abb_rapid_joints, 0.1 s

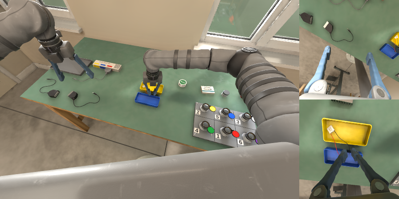R joints 78 25 -96 93 107 -95 102, 519 -70 46, 0 0 -100, -6 -100 0, 13. L joints 82 53 -74 102 132 -126 93, 524 296 225, 0 0 -100, 2 -100 0, 124. Camera 90 -8 633, 54 -6 -84, -11 -99 0
T_ROB_R: MoveAbsJ [78.3,24.8,-96.4,93.1,107.1,-94.8,102.1], vmax, fine, tool0;
T_ROB_R: g_MoveTo 12.9;
T_ROB_L: MoveAbsJ [82.3,53.5,-73.6,102.2,132.0,-125.9,93.4], vmax, fine, tool0;
T_ROB_L: g_MoveTo 124.0;

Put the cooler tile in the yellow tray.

T_ROB_R: MoveAbsJ [78.5,24.8,-96.4,93.2,107.3,-95.0,102.2], vmax, fine, tool0;
T_ROB_R: g_MoveTo 13.0;
